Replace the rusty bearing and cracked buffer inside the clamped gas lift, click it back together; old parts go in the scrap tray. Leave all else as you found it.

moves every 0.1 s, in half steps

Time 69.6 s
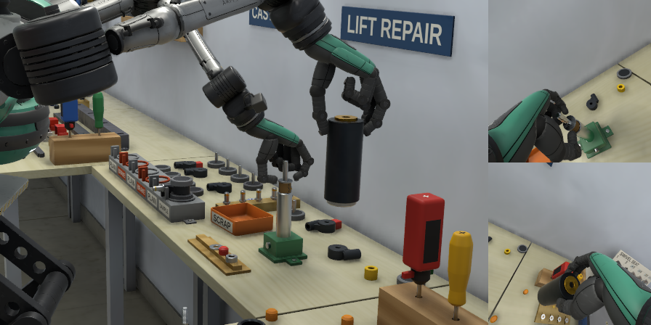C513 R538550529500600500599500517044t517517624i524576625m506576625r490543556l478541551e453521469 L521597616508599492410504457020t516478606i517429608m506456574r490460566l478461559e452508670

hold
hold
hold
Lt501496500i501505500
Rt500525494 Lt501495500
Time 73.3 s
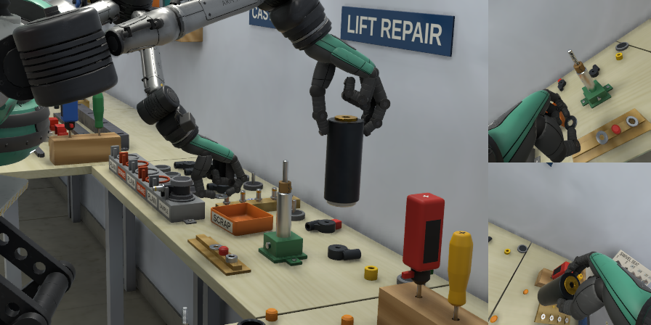C513 R538550529500600500599500517044t516517624i524576625m506577625r490543556l478541551e453521469 L489609623508599493409505458011t517472607i518435608m507456567r490458559l478460553e440514684

L460588509500502500500e531532488
Re501498502 L472586505e540530477
L485574503l501500501e537534476
L494554502
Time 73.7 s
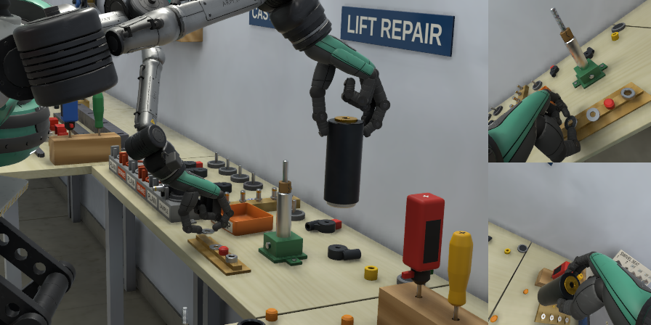C513 R538550529500600500599500517044t516517624i524576625m506577625r490543556l478541551e453521469 L484627625508599493409504459011t517472607i518435608m507456567r490458559l479460554e447521680

L500532500
Lm500499499r500500499l500500499
hold
hold
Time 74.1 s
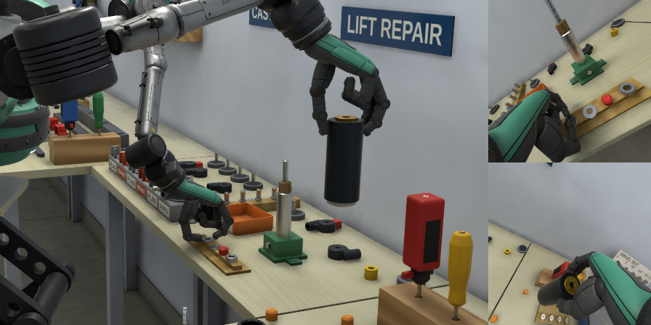C513 R538550529500600500599500517044t516517624i524576625m506577625r490543556l478541551e453521469 L484629625508599493409504459012t517472607i518435608m507455566r490458559l478460553e449524679

Lm500500501l500500501
L498500501t500499499i501503499
Lt500499500i500501500m500501500l501500500
L498502501t500501500i500499500m500500499l500500499
Lt500502500i500498500
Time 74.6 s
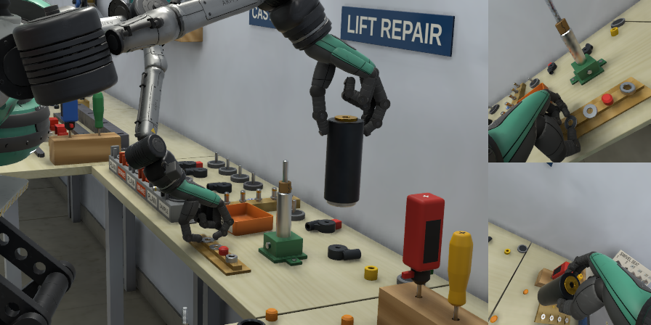C513 R538550529500600500599500517044t516517624i524576625m506577625r490543556l478541551e453521469 L484630625508599493409504459012t517473607i518435608m507456566r490458559l478460553e449524679

Lt500503500i500497499
Lt499505500i499495500m500500502r500500502l500500501
Li499495500m500501505r500500503l500500503
Li499497500m500500506r500500504
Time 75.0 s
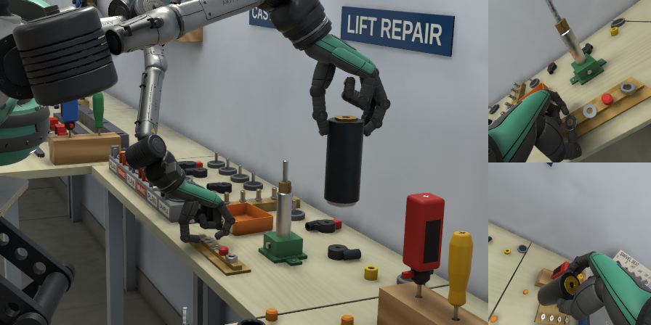C513 R538550529500600500599500517044t516517624i524576625m506577625r490543556l478541551e453521469 L484630625508599493409504459020t517478607i517430608m507456569r490458561l478460555e449524679

L499490498m500500505l501500503
L499476498t500499499m500500503r500500502
L500456500t500499500m500500502r500500502
L501434502l500500502
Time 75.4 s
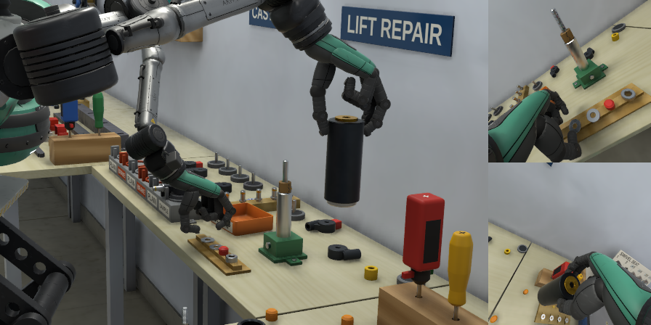C513 R538550529500600500599500517044t516517624i524576625m506577625r490543556l478541551e453521469 L484623625508599493409504459019t516477606i517429608m507456573r490458564l478460557e447522680

L506416498r500500502e463446517
L517406496r500501501
L530404494r500501501l500501501
L542408490
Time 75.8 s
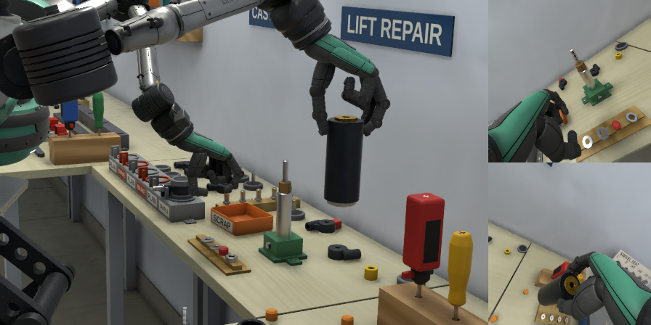C513 R538550529500600500599500517044t516517624i524576625m506577625r490543556l478541551e453521469 L489603623508599493409505459019t516477607i517429608m507456574r490459565l478460559e439510684

L552414487500498500500r500501501
L566422485l501500500
L573432482
L582442481498500501500
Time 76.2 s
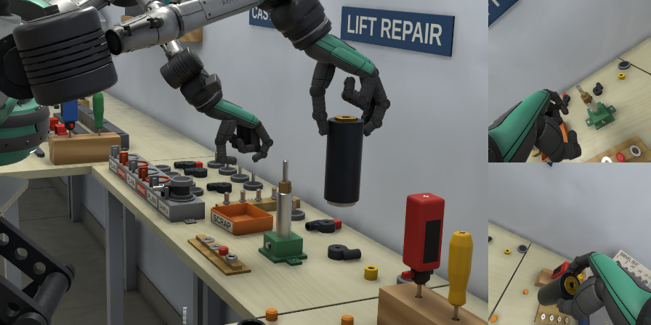C513 R538550529500600500599500517044t516517624i524576625m506577625r490543556l478541551e453521469 L504588620508599493409505458019t516477607i517429608m507456574r490460566l479461559e438502680

L587456480e532498472
L588476482e542512470
L571510486e546520468
L539558492500498497500
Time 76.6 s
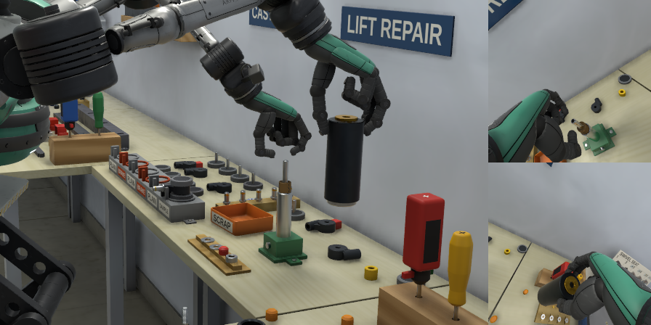C513 R538550529500600500599500517044t516517624i524576625m506577625r490543556l478541551e453521469 L521586616507599493409504458019t516477607i517429608m507456574r490460566l479461559e446503673

L512588499
L500576503
L496548501
L496520501
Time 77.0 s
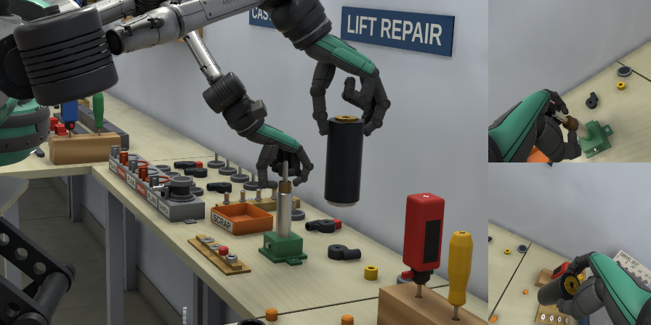C513 R538550529500600500599500517044t516517624i524576625m506577625r490543556l478541551e453521469 L521600616508599493410504457019t516477607i517429608m507456574r490460566l479461559e452509669

hold
hold
hold
Lt501496500i501505500
Lt501495500
